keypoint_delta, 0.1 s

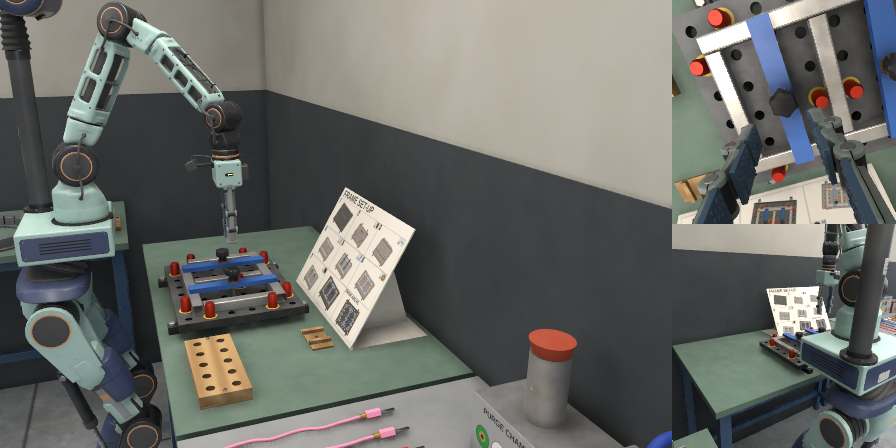R -262 445 1402, 1 100 0, -30 0 96, 46. Base. Camera 1454, 0 29 96, 100 1 0

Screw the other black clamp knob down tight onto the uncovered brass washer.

R500497500500500500500500500 B500500500
